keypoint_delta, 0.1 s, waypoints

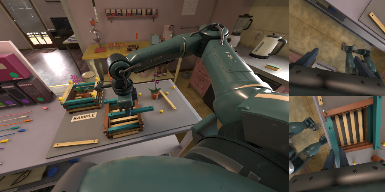R -72 336 262, 1 100 0, -21 0 98, 15. L -445 322 -41, 0 100 -1, 86 0 52, 110. Base. Head -31 43. Camera 512, 0 68 73, 100 0 0

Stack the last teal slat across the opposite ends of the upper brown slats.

R457512481498501515503501487 L500500498500500503501501502 B499499500 E499500
